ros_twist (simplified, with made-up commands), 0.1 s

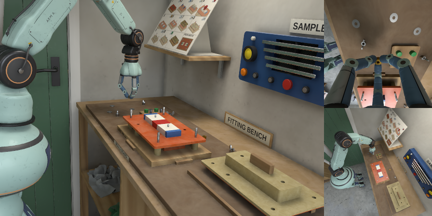R 452 211 116, 0 0 -100, 87 -50 0, 10, tips 0 -12 146, 11 6 145, -12 7 146. Base. Camera -24 -1074 475, 43 86 -29, 90 -43 6

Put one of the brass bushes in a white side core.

twist: {linear: {x: 0.002, y: -0.269, z: 0.026}, angular: {x: 0.00, y: 0.00, z: 0.00}}
gripper: {position: 0.000}
thumb: {thumb_x: 0.000, thumb_y: 0.000, thumb_z: 0.000}
index: {index_x: 0.000, index_y: 0.000, index_z: 0.000}
middle: {middle_x: 0.000, middle_y: 0.000, middle_z: 0.000}
cmd_vel: {linear: {x: 0.000, y: 0.000}, angular: {z: 0.00}}
